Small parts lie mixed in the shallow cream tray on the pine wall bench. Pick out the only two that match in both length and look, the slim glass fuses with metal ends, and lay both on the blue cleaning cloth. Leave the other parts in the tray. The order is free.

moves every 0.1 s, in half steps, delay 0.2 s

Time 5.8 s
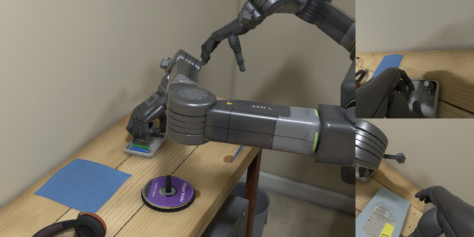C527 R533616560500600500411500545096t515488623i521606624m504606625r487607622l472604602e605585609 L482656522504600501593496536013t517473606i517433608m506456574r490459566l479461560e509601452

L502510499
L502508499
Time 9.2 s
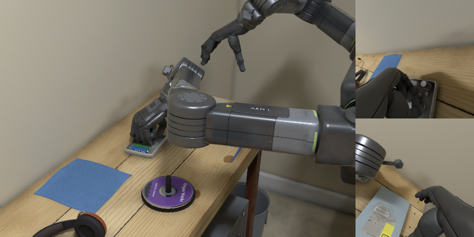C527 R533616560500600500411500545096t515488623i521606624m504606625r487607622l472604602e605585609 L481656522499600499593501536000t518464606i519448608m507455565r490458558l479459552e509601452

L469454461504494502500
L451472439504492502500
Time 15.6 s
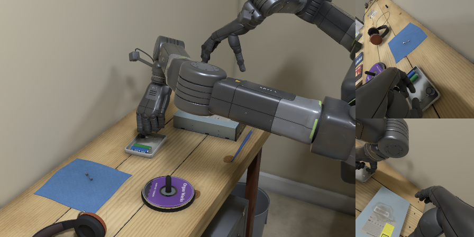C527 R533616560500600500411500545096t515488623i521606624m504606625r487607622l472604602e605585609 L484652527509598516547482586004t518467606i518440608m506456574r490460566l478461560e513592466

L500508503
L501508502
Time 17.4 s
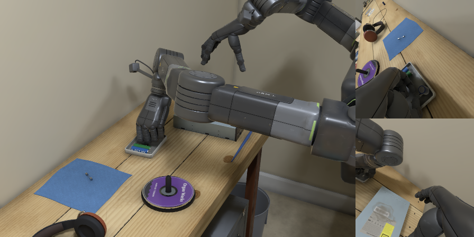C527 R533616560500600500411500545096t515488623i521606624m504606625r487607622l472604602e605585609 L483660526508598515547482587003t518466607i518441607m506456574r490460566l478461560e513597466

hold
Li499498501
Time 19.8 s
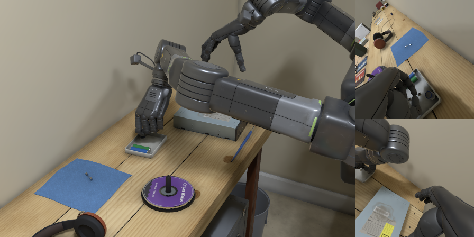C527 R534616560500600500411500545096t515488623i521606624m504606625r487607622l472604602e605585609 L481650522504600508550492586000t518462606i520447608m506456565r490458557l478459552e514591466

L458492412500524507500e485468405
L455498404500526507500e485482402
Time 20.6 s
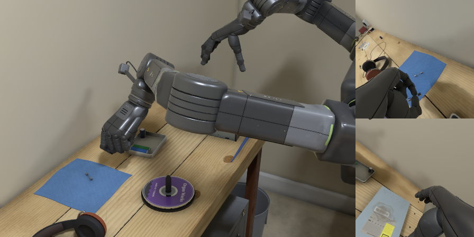C527 R533616560500600500411500545096t515488623i521606624m504606625r487607622l472604602e605585609 L463648488498600508577496564000t518462606i519447608m506456565r490458557l478459552e511585427

L462512421500520507500
L472530441501514504500
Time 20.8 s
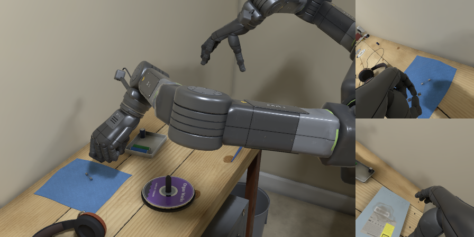C527 R533616560500600500411500545096t515488623i521606624m504606625r487607622l472604602e605585609 L458649476496600509583499556000t518463606i519447608m506456564r490458557l478459552e512586417

L484544465t501497499e505518474
L494546485e499512496
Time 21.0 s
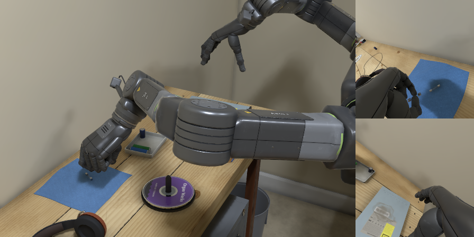C527 R533616560500600500411500545096t515488623i521606624m504606625r487607622l472604602e605585609 L455652471495599509585499552000t518463606i519447608m506456564r490458557l478459552e514588411

L499538496
L501528502
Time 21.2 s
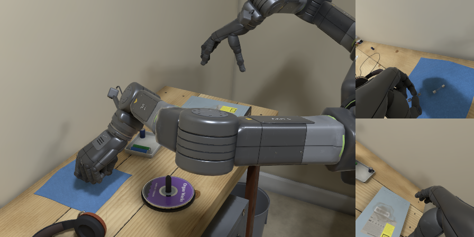C527 R533616560500600500411500546096t515488623i521606624m504606625r487607622l472604602e605585609 L454656470495599509585499552000t518463606i519447608m506456564r490458557l478459552e514590410

L503518500
hold
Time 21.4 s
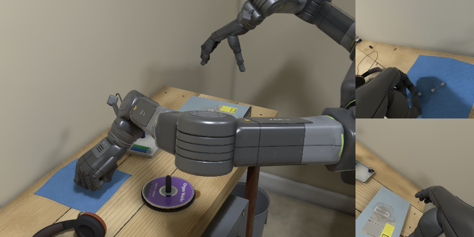C527 R533616560500600500411500546096t515488623i521606624m504606625r487607622l472604602e605585609 L454660470495599509585499552000t519463606i519447608m506456564r490458557l478459552e514591410

hold
hold
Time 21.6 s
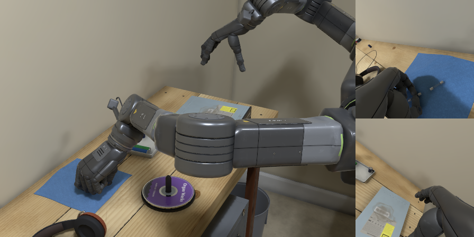C527 R533616560500600500411500545096t515488623i521606624m504606625r487607622l472604602e605585609 L454661470495599509585499552000t519463606i519447608m506456564r490458557l478459552e514591410

hold
hold
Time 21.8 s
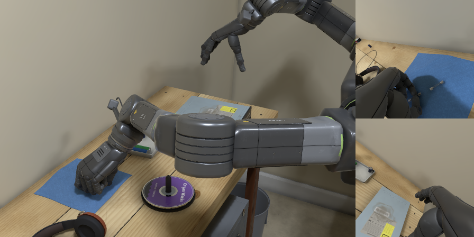C527 R533616560500600500411500545096t515488623i521606624m504606625r487607622l472604602e605585609 L454661470495599509585499552000t519463606i519447608m506456564r490458557l478459552e514591410

L502496503
hold
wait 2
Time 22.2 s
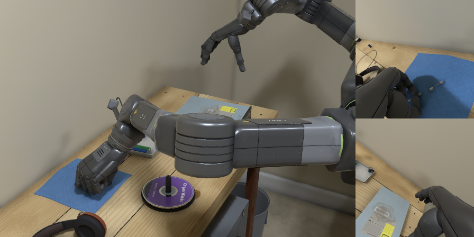C527 R533616560500600500411500545096t515488623i521606624m504606625r487607622l472604602e605585609 L454661470495599509585499552000t519463606i519447608m506456564r490458557l478459552e513591410

L503498500500502500500t500498500i501502499
Lt500499500i500501500
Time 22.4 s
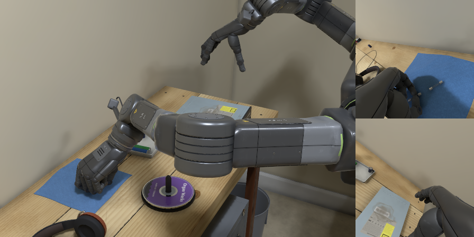C527 R533616560500600500411500545096t515488623i521606624m504606625r487607622l472604602e605585609 L454661470495599509585499552000t519463606i519447608m506456564r490458557l478459552e513591411

L503496500t500501500i500499500
L503494500t500502500i499498500
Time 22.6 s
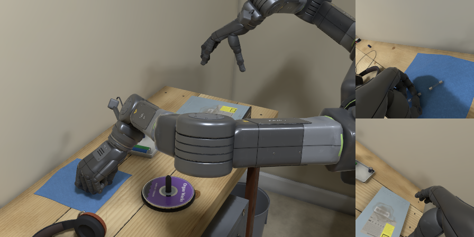C527 R533616560500600500411500545096t515488623i521606624m504606625r487607622l472604602e605585609 L454661470495599509586499552000t519463607i519447608m506456564r490458557l478459552e513591410

L502486499t500503500i500497500
L502480499t500506501i499493500m500500502r500500502l500500502
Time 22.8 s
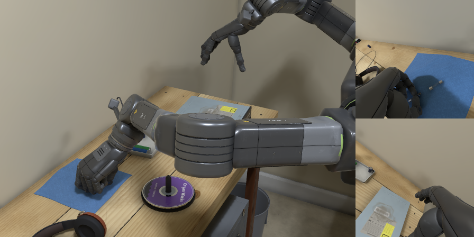C527 R533616560500600500411500545096t515488623i521606624m504606625r487607622l472604602e605585609 L454661470495599509586499552000t519464607i519446608m506456564r490458557l478459552e514591410

L503468500t499507500i499491500m500501505r500502503
L503458500t499505500i499492500m500500506r500503504l501502503
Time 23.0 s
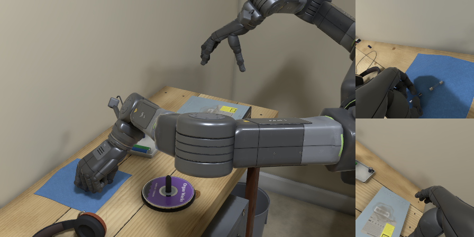C527 R533616560500600500411500545096t515488623i521606624m504606625r487607622l472604602e605585609 L454659470495599509586499552002t519466607i519443608m506456565r490458558l478459553e514591410

L503444500m500500506r500502504l500501503
L506434498m500500505r500501503l500500503
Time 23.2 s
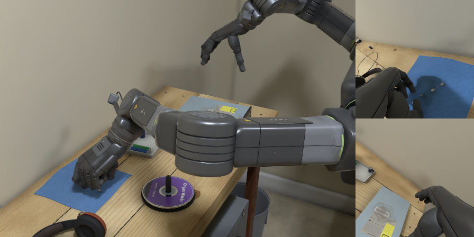C527 R533616560500600500411500545096t515488623i521606624m504606625r487607622l472604602e605585609 L454655470495599509586499552009t518470607i518437608m506457569r490460560l478459554e514590409

L515420497m500500502r500500502l500500503e508466491
L524414495m500500502r500500502e515464487
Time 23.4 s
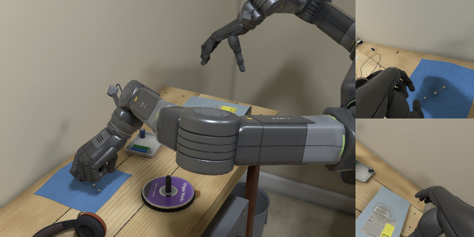C527 R533616560500600500411500545096t515488623i521606624m504606625r487607622l472604602e605585609 L455649470495599509586499552010t518471607i518435608m506457572r490460563l478460556e515588409

L535412494r500500502e517466483
L543422491e516476481
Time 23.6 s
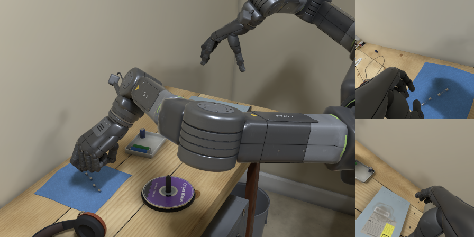C527 R533616560500600500411500545096t515488623i521606624m504606625r487607622l472604602e605585609 L457638469495599509586499552010t518471607i518435608m506457573r490460564l478460558e516584407

L545434490r500499502l501501501e516478481
L543446491e516480481
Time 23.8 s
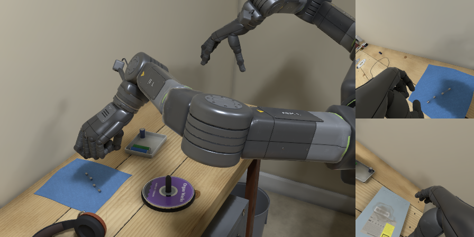C527 R533616560500600500411500545096t515488623i521606624m504606625r487607622l472604602e605585609 L461632469495599509586500552010t518471607i518435608m506457574r490461565l478460558e518581405

L537458490
L531468492
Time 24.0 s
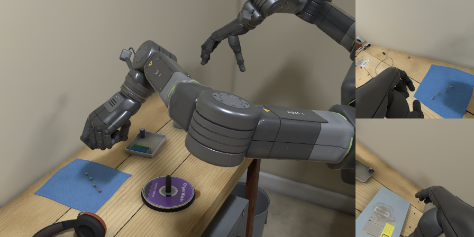C527 R533616560500600500411500545096t515488623i521606624m504606625r487607622l472604602e605585609 L466626467495599510586500552011t518471607i518435608m506457574r490460566l479461559e520579403

L518482497
hold
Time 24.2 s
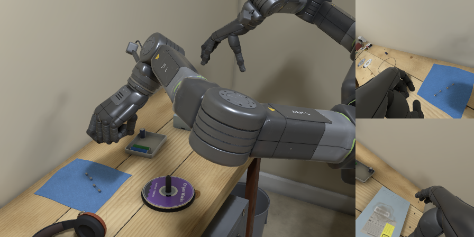C527 R533616560500600500411500545096t515488623i521606624m504606625r487607622l472604602e605585609 L468624467495599509586499552011t518471607i518435608m506457574r490460566l479461559e521578401

L503498500
hold
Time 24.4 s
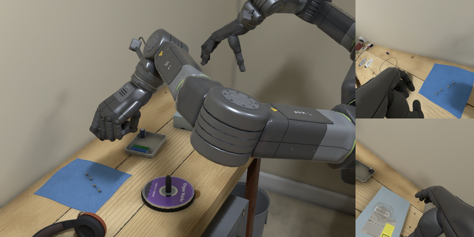C527 R533616560500600500411500545096t515488623i521606624m504606625r487607622l472604602e605585609 L469623467495599509586499552011t518471607i518435608m506457574r490460566l479461559e521578401

hold
hold
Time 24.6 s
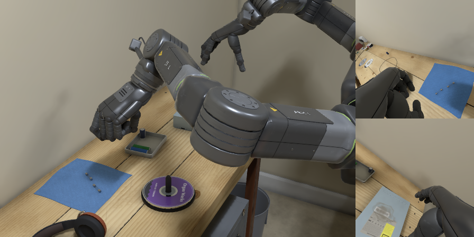C527 R533616560500600500411500545096t515488623i521606624m504606625r487607622l472604602e605585609 L469623467495599509586499552011t518471607i518435608m506457574r490460566l479461559e521578401

hold
hold
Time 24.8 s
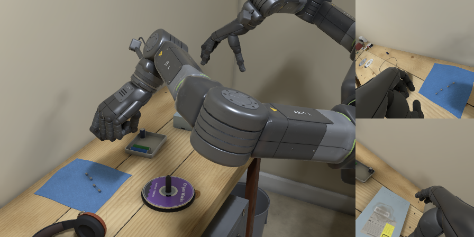C527 R533616560500600500411500545096t515488623i521606624m504606625r487607622l472604602e605585609 L469623467495599509586499552011t518471607i518435608m506457574r490460566l479461559e521578401

hold
hold
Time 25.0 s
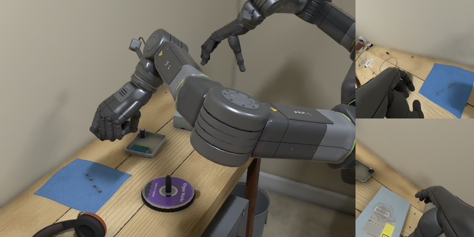C527 R533616560500600500411500545096t515488623i521606624m504606625r487607622l472604602e605585609 L469623467495599509586499552011t518471607i518435608m506457574r490460566l479461559e521578401

done
